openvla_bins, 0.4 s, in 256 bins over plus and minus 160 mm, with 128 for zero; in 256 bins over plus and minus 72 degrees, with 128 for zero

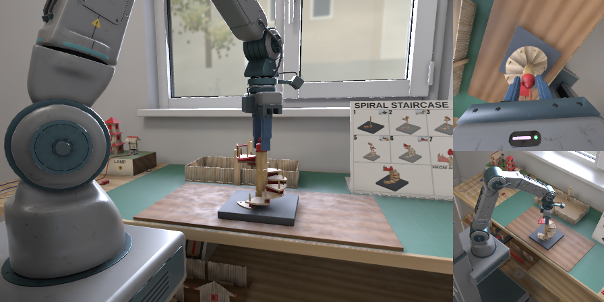R 83 -16 698, 1 99 17, 31 16 -94, 33. Base. Camera 272, -1 -99 -17

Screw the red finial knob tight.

128 128 128 128 128 128 0 128 128 128
